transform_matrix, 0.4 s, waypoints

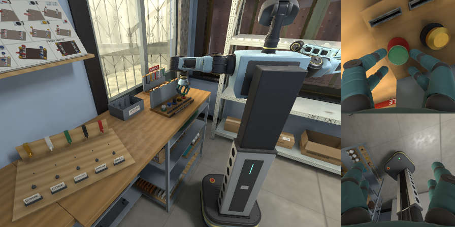R 347 -301 271, 0 0 -100, -68 -73 0, 112, tips 19 -66 131, 19 66 131, -19 66 131, -19 -66 131. L 489 426 67, 0 0 -100, -59 81 0, 38, tips 18 27 131, 19 -27 131, -19 -26 131, -19 27 131. Base. Camera -873 420 676, 85 7 -52, 9 -100 0
right matrix: 0.729 -0.684 -0.001 0.347 -0.684 -0.729 0.002 -0.301 -0.002 0.000 -1.000 0.271; gripper: 0.112; thumb: 0.019 -0.066 0.131; index: 0.019 0.066 0.131; middle: -0.019 0.066 0.131; ring: -0.019 -0.066 0.131
left matrix: -0.807 -0.591 0.002 0.489 -0.591 0.807 0.002 0.426 -0.003 0.000 -1.000 0.067; gripper: 0.038; thumb: 0.018 0.027 0.131; index: 0.019 -0.027 0.131; middle: -0.019 -0.026 0.131; ring: -0.019 0.027 0.131
base: 0.000 0.000 0.000

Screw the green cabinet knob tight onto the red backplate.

right matrix: 0.729 -0.684 -0.001 0.347 -0.684 -0.729 0.003 -0.300 -0.003 -0.001 -1.000 0.271
left matrix: -0.516 -0.856 0.001 0.488 -0.856 0.516 0.002 0.433 -0.002 0.000 -1.000 0.066
